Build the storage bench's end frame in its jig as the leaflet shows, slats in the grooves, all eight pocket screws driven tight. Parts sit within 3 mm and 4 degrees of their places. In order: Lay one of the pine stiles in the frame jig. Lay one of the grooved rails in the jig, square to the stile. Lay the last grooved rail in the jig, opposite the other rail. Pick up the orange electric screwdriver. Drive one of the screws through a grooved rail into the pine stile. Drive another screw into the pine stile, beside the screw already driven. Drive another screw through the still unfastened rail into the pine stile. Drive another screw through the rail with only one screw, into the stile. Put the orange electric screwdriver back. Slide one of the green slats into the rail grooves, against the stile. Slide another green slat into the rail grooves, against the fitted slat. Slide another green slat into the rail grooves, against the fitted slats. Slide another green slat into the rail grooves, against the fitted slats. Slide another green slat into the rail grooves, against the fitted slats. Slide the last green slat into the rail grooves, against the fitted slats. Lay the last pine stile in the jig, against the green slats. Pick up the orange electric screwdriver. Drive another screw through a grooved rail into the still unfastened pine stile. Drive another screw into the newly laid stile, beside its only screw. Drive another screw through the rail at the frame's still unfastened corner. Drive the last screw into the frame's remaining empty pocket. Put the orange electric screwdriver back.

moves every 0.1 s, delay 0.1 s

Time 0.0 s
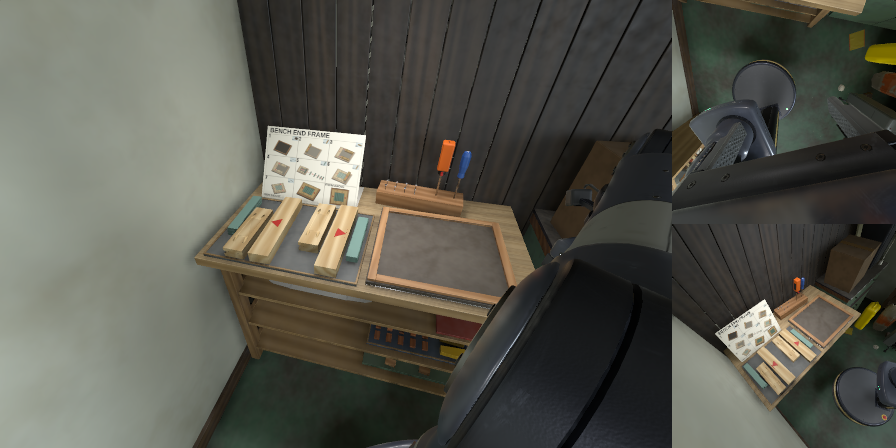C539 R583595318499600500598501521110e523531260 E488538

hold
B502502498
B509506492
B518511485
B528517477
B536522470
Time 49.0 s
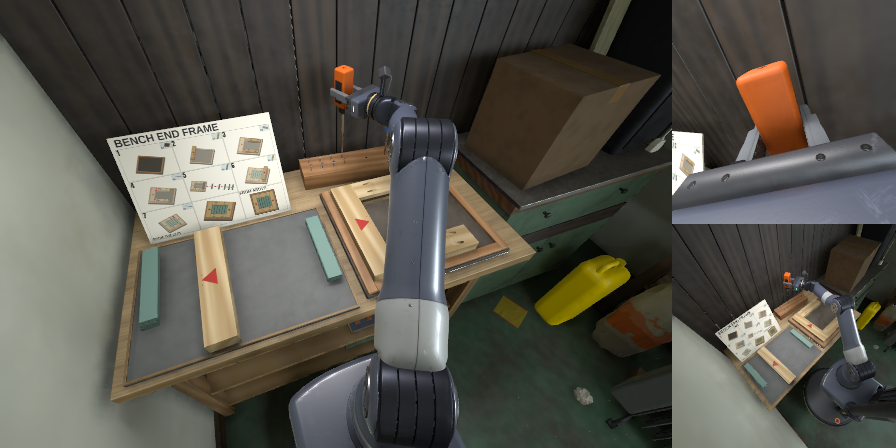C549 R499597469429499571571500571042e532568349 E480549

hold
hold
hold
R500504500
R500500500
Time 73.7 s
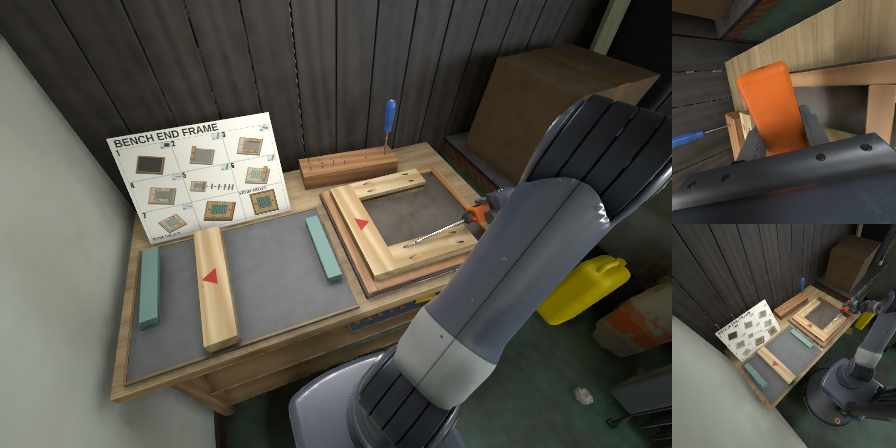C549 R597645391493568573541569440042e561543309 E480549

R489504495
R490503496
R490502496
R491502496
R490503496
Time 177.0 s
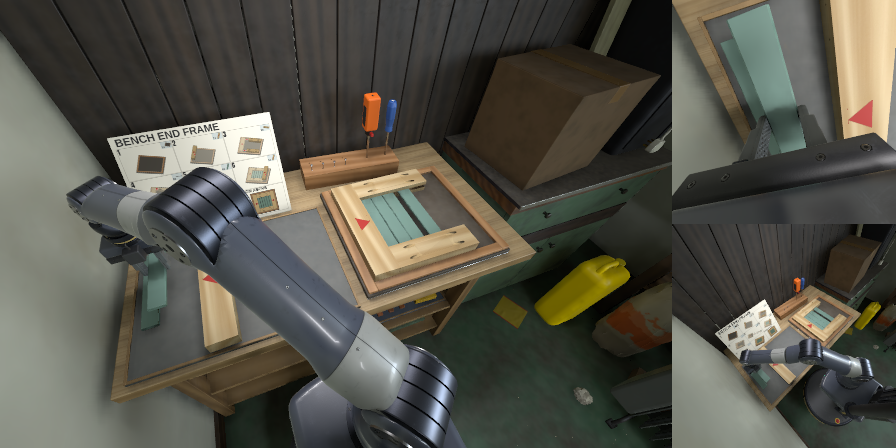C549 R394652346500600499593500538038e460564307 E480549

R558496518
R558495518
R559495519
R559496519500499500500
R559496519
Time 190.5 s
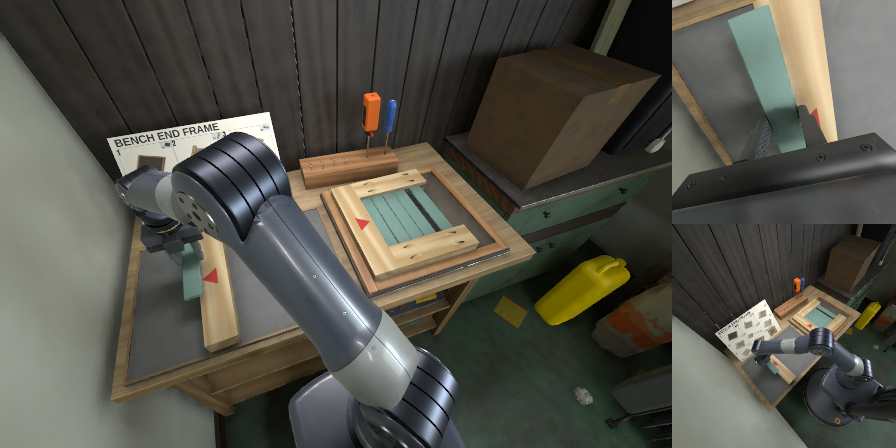C549 R413650352500600499593501537038e474552309 E480549

R558495519
R560496519
R559496519
R559496520
R559497520
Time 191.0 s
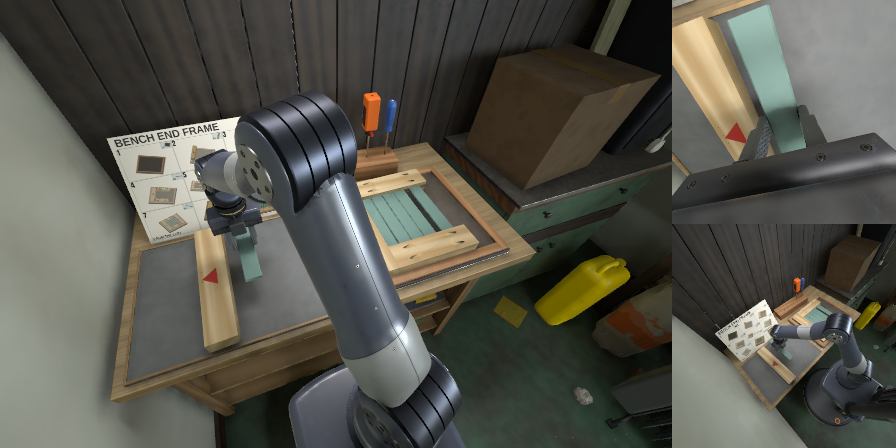C549 R444648362499600499592501538038e491542311 E480549

R559497520
R558497519
R559498519
R560499520501499499500
R558499520
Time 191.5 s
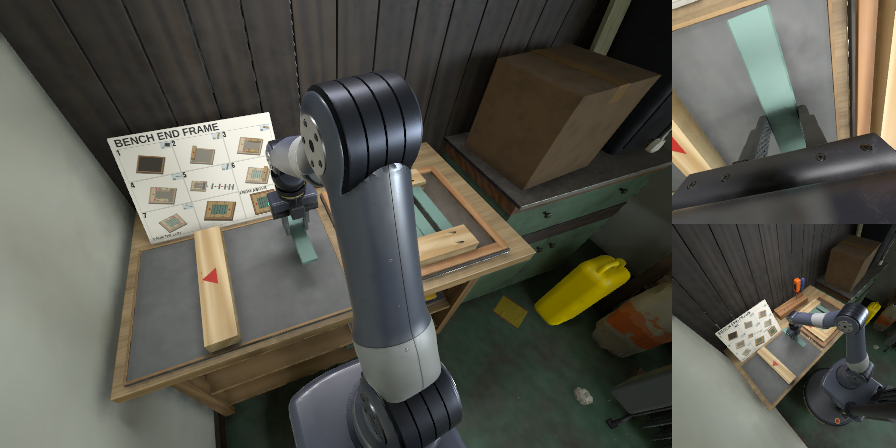C549 R476647374499600499592501538038e506538313 E480549

R558498520
R558499519
R559500520
R558500520
R558500519
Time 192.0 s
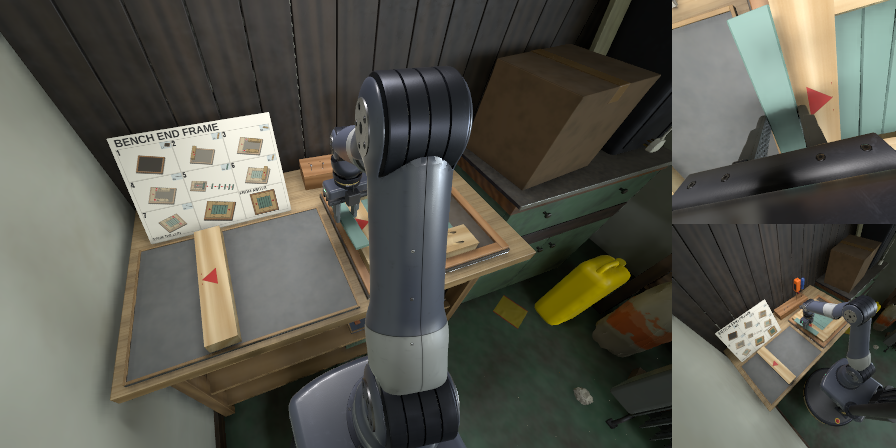C549 R508647385499600500592501539038e518539318 E480549

R559501519
R558501520
R558501520
R559502520
R558502519
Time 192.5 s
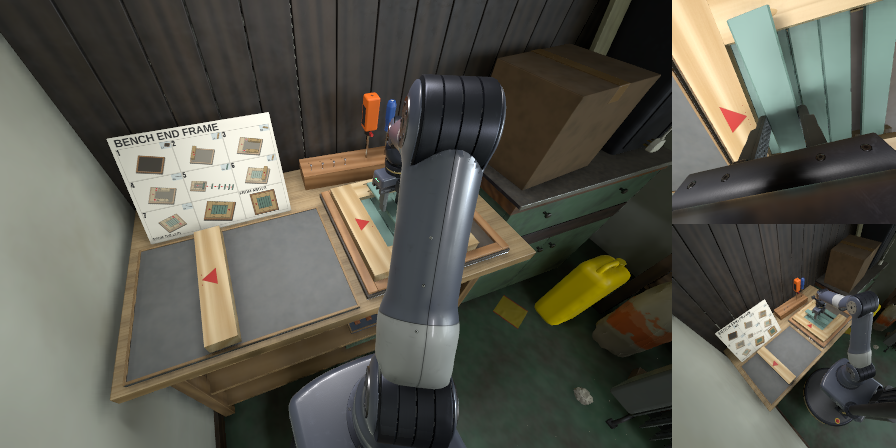C549 R539648396499600500592501539038e531544326 E480549

R559502519
R558501519500499499500
R558501519
R556502519
R552504517
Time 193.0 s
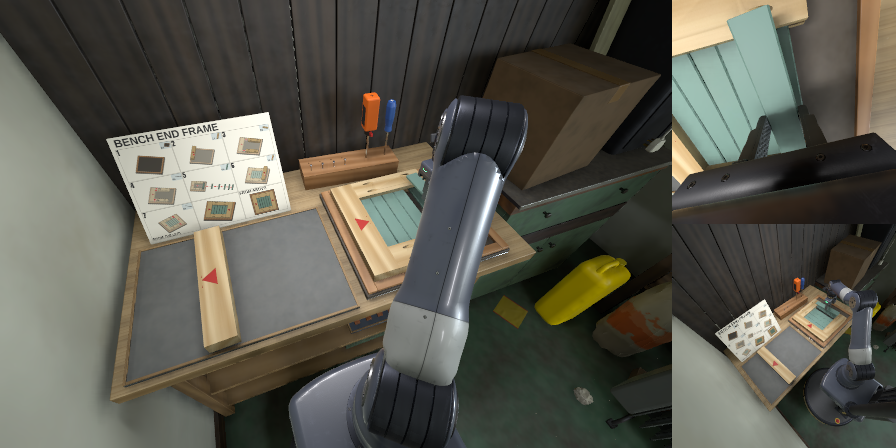C549 R571649407499600499592501540038e546555335 E480549

R538513512
R523522507
R508526503
R499525499
R496516498
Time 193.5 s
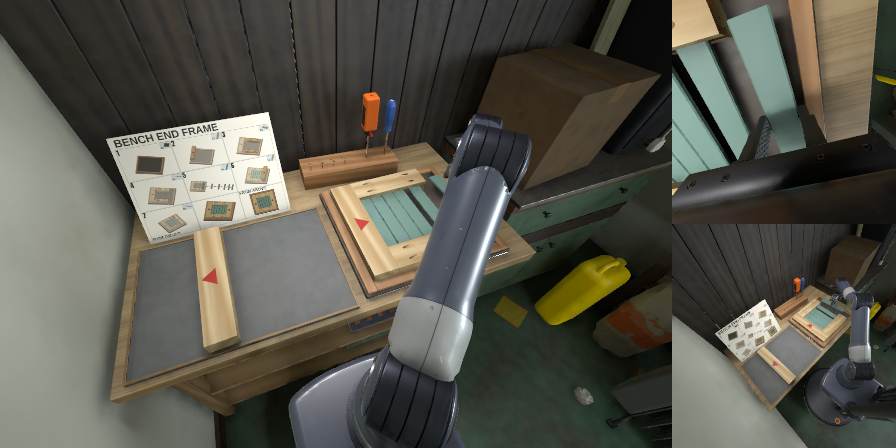C549 R589658414499600499592501540038e556569342 E480549

hold
hold
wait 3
R499499499
R498499498
hold
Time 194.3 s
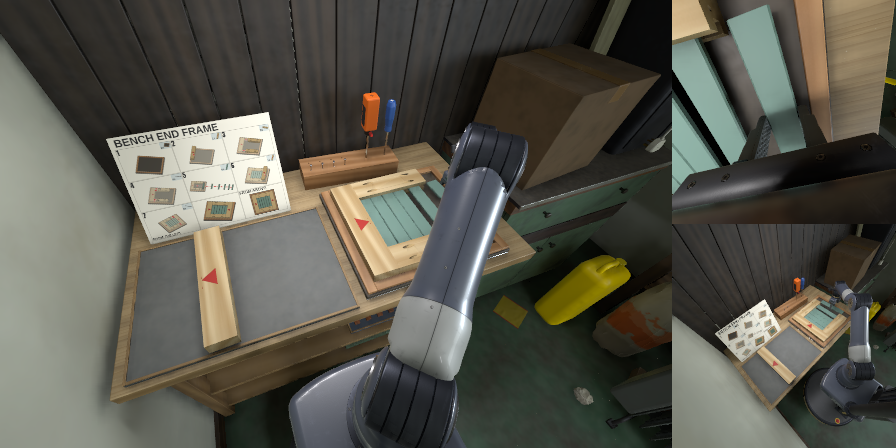C549 R588662413500600500592501540038e556570343 E480549

hold
hold
R494499497
R489499496500500501500
R490498500
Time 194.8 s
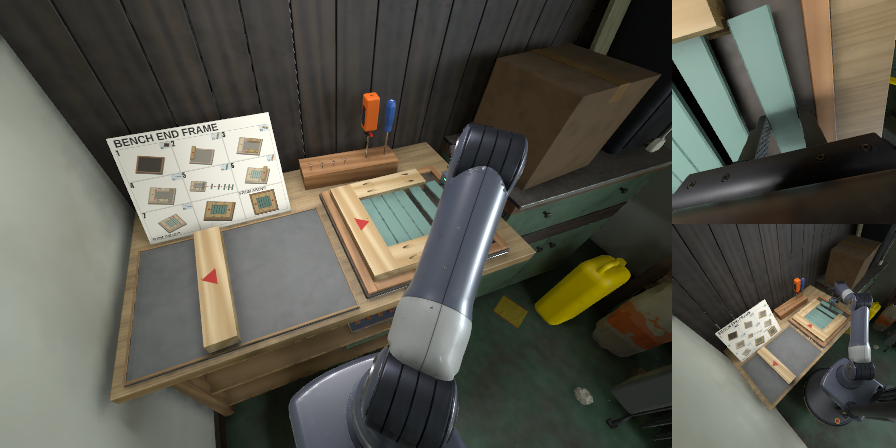C549 R586662412499600500592501540038e556569343 E480549

R494499503
R497499502500501500500
R496499500501502500500
R494499499501504500500
R492499498501505500500
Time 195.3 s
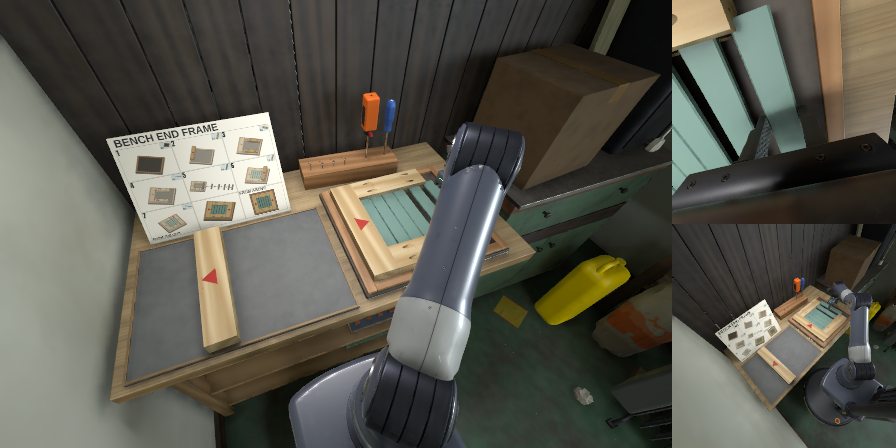C549 R584662413499600499593501538038e554568343 E480549

R491499497
R490499496
R491499496
R492499496
R495499497
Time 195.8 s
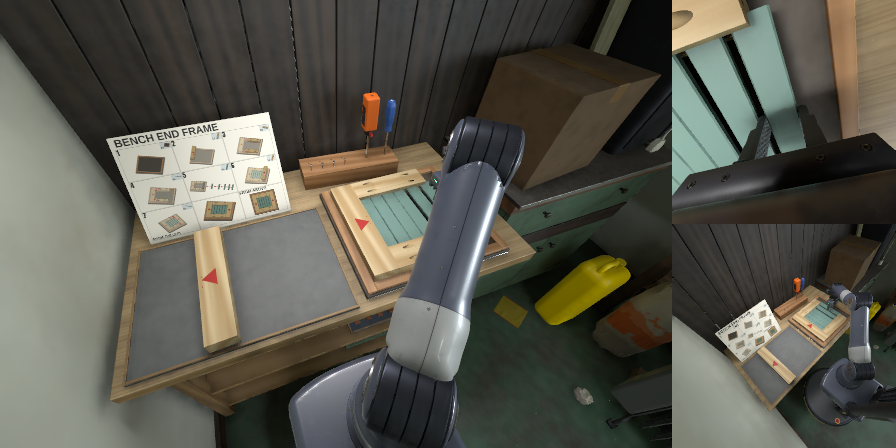C549 R580662411499600500594501534038e552565341 E480549

R498499498500500501510
R500499499500500501509
R500499499500500500500
hold
hold
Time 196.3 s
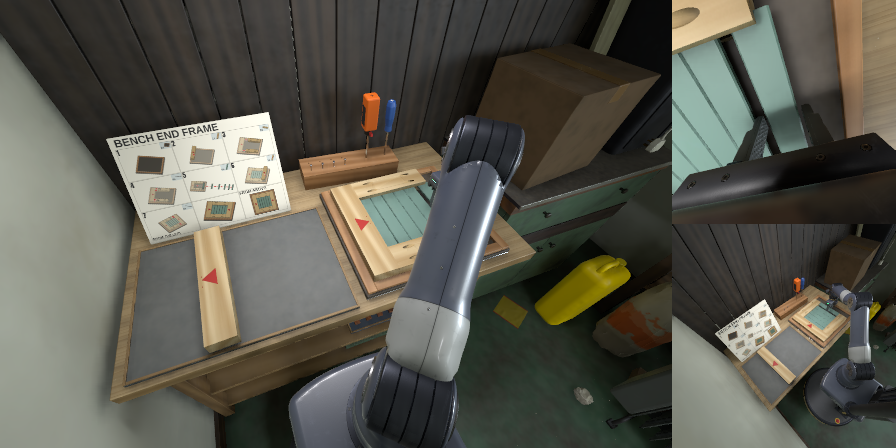C549 R579662410499600500594501534047e552564341 E480549

hold
R500485499
R498471498500500500540
R489467495
R476470490
R461479484
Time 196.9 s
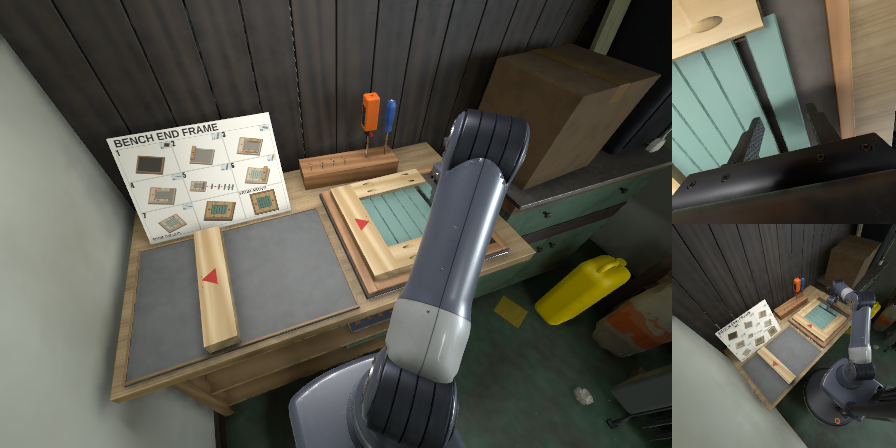C549 R577653409499600500594501534061e549560338 E480549

R449490478
R442495476
R440495475500499500500
R442495475
R442494475
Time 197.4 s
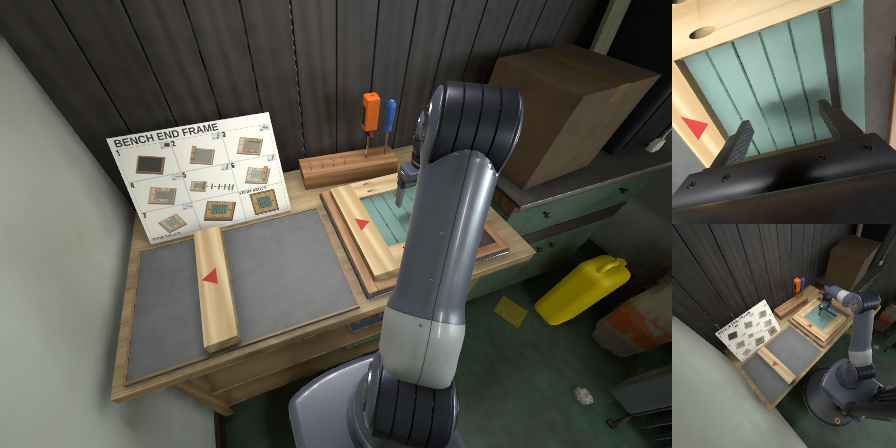C549 R550646398499600500594501535087e535545327 E480549

R441495475
R442496476
R441497476
R441497475
R441497475500499501500
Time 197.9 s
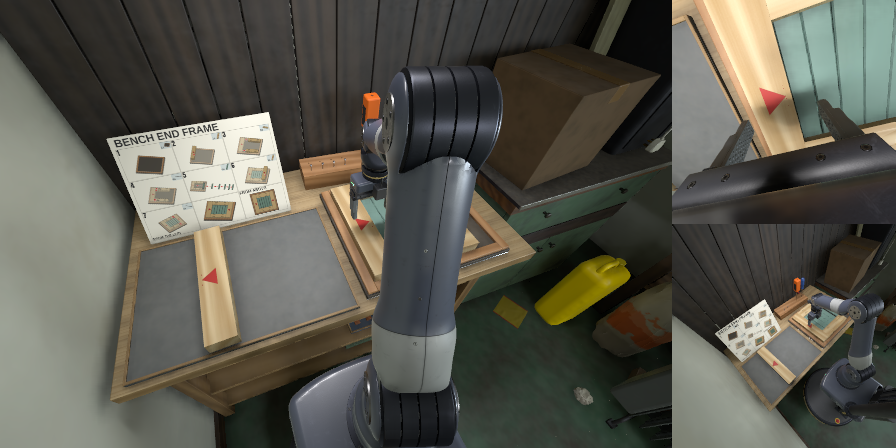C549 R518644385500600500594500535087e522537316 E480549

R442498476
R441499476
R442500476
R441500476
R442501476
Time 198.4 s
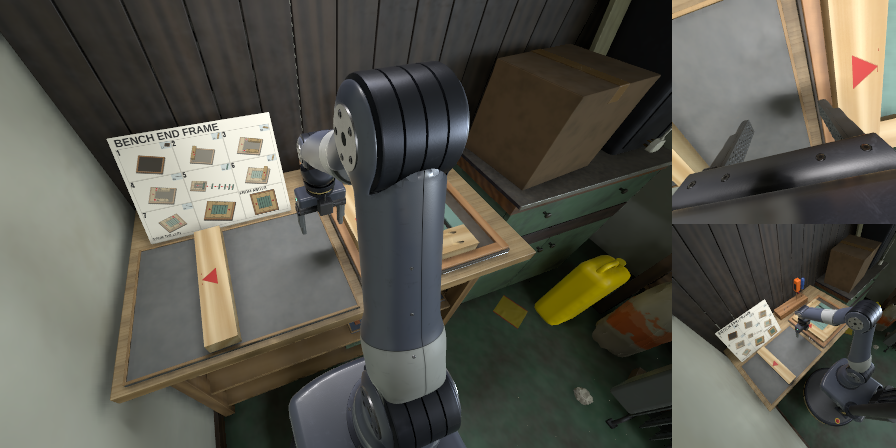C549 R486643371500600500593500536087e511535308 E480549

R441502475
R441502476499499501500
R441502476
R441502476
R442503476
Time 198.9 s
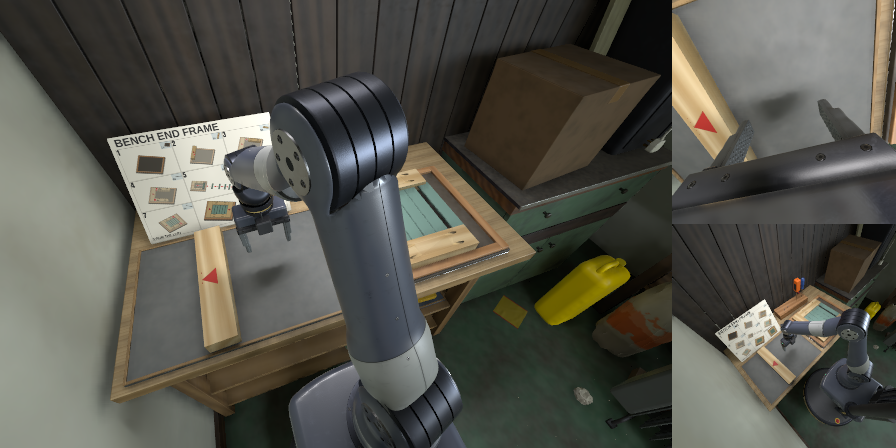C549 R454644357500600499593500537087e498537305 E480549

R443504477500499500500
R449507479
R457511482
R473519489
R488523496
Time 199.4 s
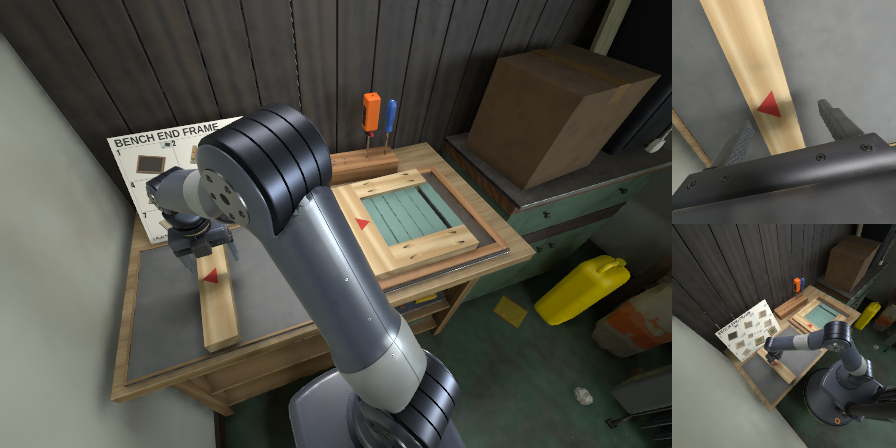C549 R425648345501600499593499537087e482544304 E480549

R498515499
R501505499
R501500500
hold
hold
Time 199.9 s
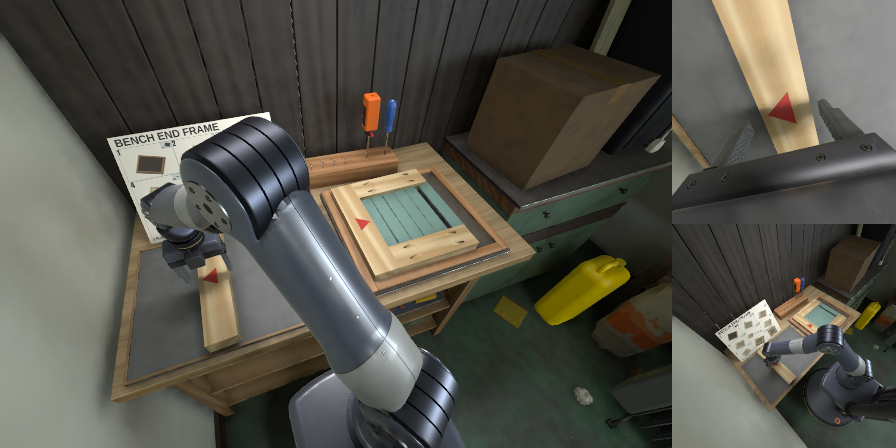C549 R422655344500600499593500537087e478547305 E480549

hold
R502499500
R503499501
hold
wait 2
R502506500
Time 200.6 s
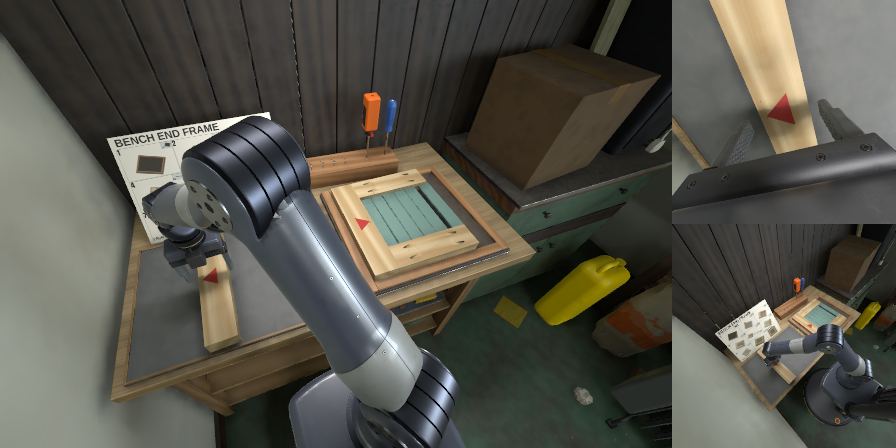C549 R422655344500600499593500537087e478547305 E480549

R502514500
R501518499
R501515499
R501508500
R501502500
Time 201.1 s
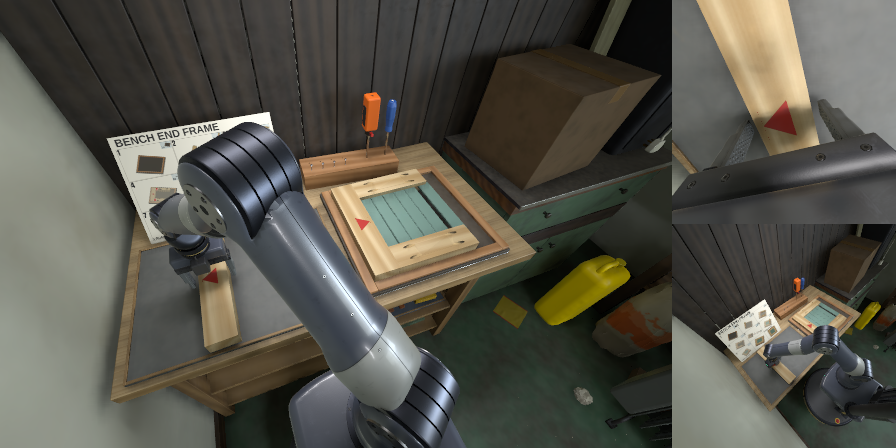C549 R422662344500600499593500537087e475549307 E480549

hold
R502499499500500500460
R502499500500500500460
R501499500500500501460
R501499500500500501460
R501499500500500500460
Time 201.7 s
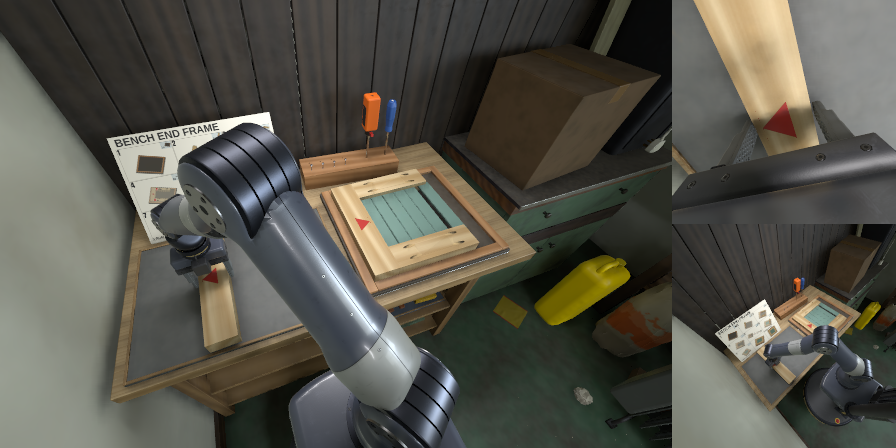C549 R422662344500600499593500537070e475550307 E480549

R501499499500500500490
R501499499500500500490
R501499500500500500490
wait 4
R501486500
R503472500
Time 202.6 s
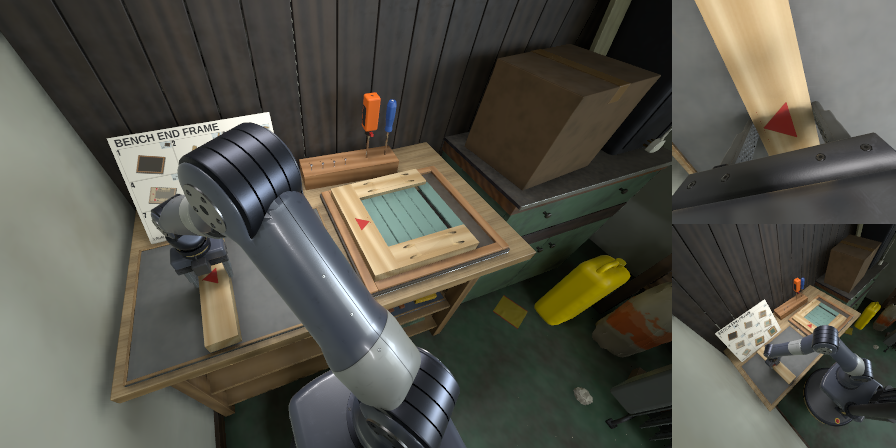C549 R422662344500600499593500537070e475550307 E480549

R508462502
R516460506
R531471512
R545485518
R554493522
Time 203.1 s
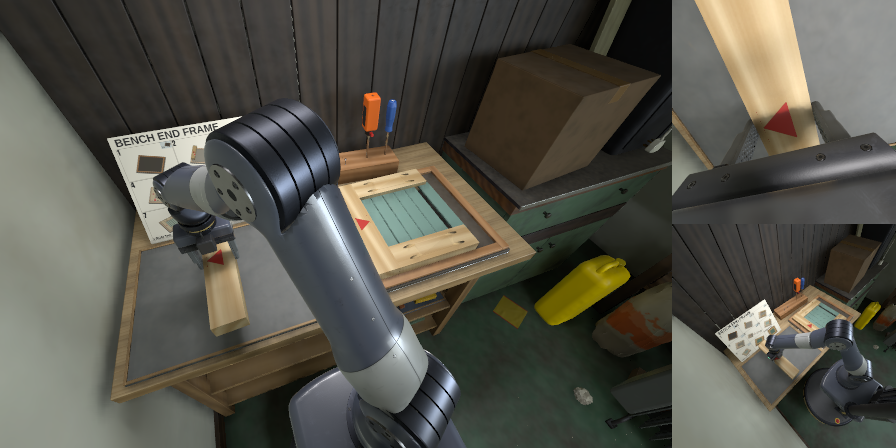C549 R432646348500600499593501537070e485542304 E480549

R557494523
R558494523
R558494523501501499500
R558495523
R559495523500501500500
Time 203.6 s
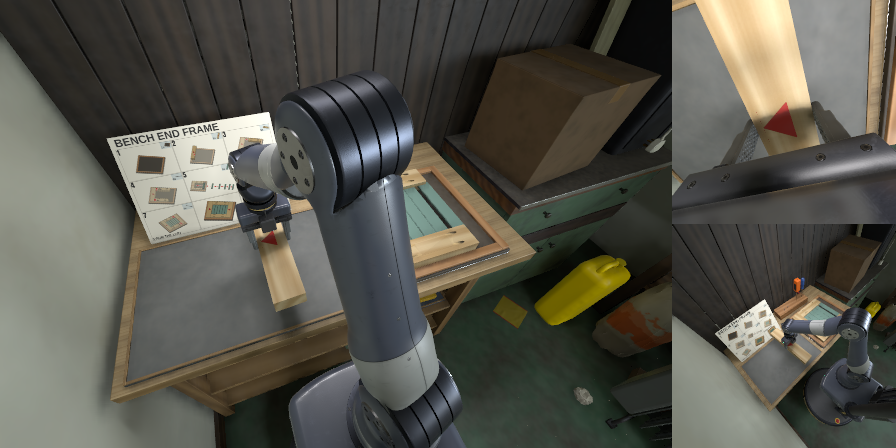C549 R462644361500600500593500537070e500536305 E480549

R559495524
R558496524
R557496523
R557496523
R558497524
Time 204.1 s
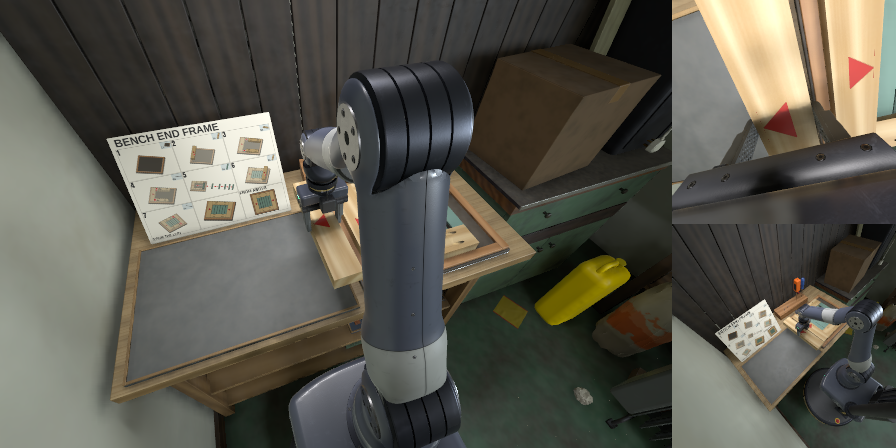C549 R493642374499600499593501536070e513535308 E480549

R559498524
R557498523500501499500
R557498524
R557499524
R558500523
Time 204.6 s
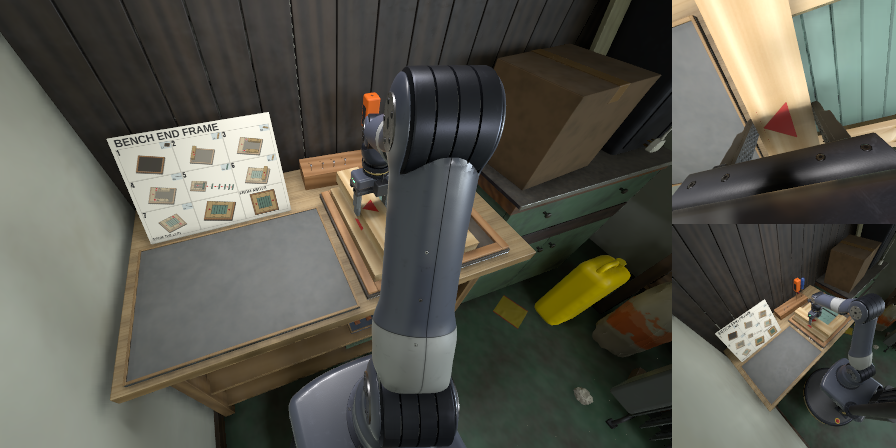C549 R525642387499600499593501536070e523538316 E480549

R557500523501501500500
R556501523
R557501524
R557501524
R557501523
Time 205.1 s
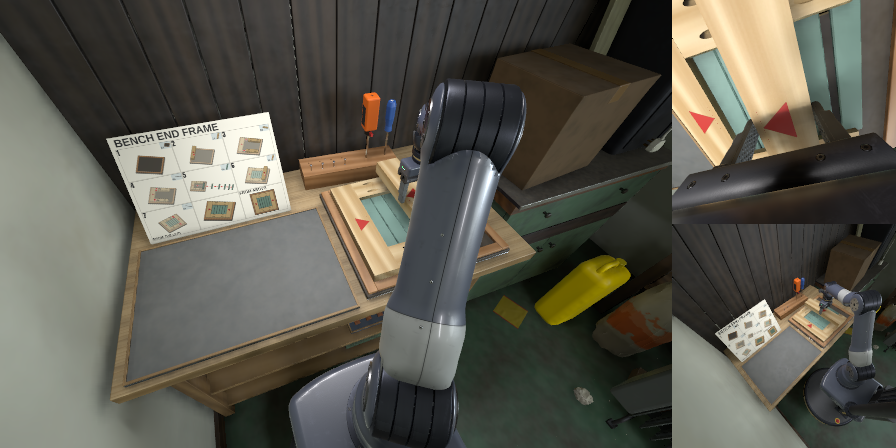C549 R556643401499600500594502535070e537545326 E480549

R557502523
R557501523
R555502522
R546509518501501499500
R535517514
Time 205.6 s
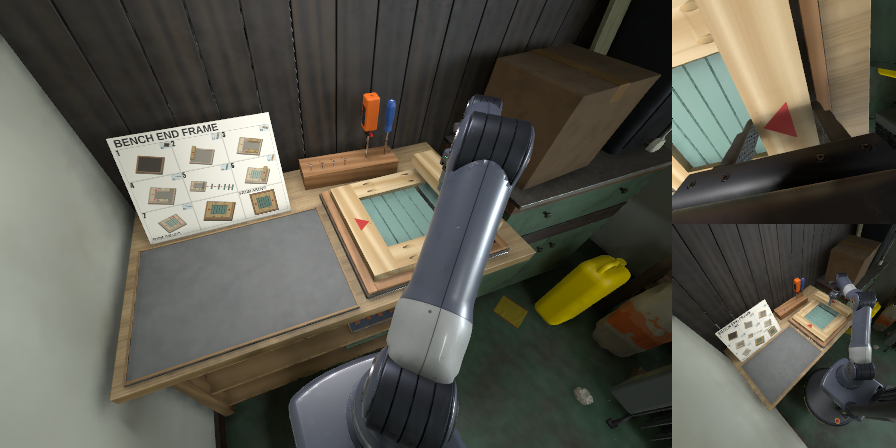C549 R586645414499600500594501535070e552562338 E480549

R518522507
R505523502500500500500
R499515499
hold
hold
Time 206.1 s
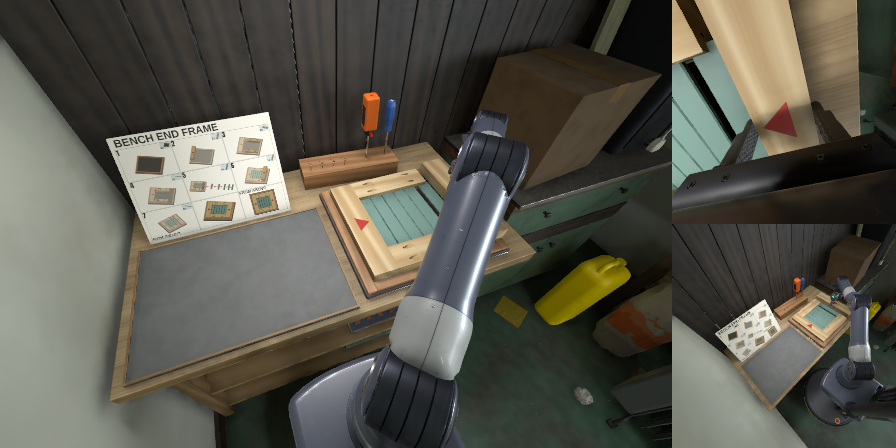C549 R593656417499600500594501535070e558573344 E480549

R499497499
R499498499
R495499498
R492499496
R491498496
R492498496
